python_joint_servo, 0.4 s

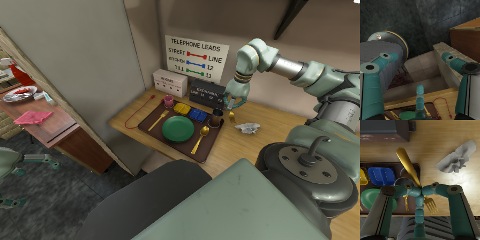R joints 75 89 -64 120 -128 123 -11, 329 -468 932, 0 -1 -100, -100 1 0, 2, tips 0 -7 132, 10 7 132, -8 3 132. L joints 97 59 -90 119 -121 115 62, 417 288 932, 0 0 -100, 77 63 0, 101, tips 0 59 147, 51 -30 147, -51 -29 147. Torso joints 295. Base. Head -31 49. Camera 91 -42 1327, 56 -34 -75, -52 -85 0
right.servo_j([1.303, 1.555, -1.123, 2.091, -2.235, 2.146, -0.189])
right.gripper.move(0.002)
right.move_thumb(0.000, -0.007, 0.132)
right.move_index(0.010, 0.007, 0.132)
right.move_middle(-0.008, 0.003, 0.132)
left.servo_j([1.701, 1.032, -1.570, 2.079, -2.118, 2.004, 1.074])
left.gripper.move(0.101)
left.move_thumb(0.000, 0.059, 0.147)
left.move_index(0.051, -0.030, 0.147)
left.move_middle(-0.051, -0.029, 0.147)
torso.move(0.295)
base.move(0.000, 0.000, 0.000)
head.move(-0.548, 0.849)

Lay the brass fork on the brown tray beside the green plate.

right.servo_j([1.396, 1.321, -1.182, 2.109, -2.292, 2.229, -0.576])
right.gripper.move(0.000)
right.move_thumb(0.000, -0.005, 0.131)
right.move_index(0.006, 0.004, 0.130)
right.move_middle(-0.004, 0.002, 0.129)
left.servo_j([1.703, 1.033, -1.569, 2.080, -2.117, 2.005, 1.074])
left.gripper.move(0.102)
left.move_index(0.052, -0.030, 0.147)
left.move_middle(-0.052, -0.029, 0.147)
head.move(-0.546, 0.849)
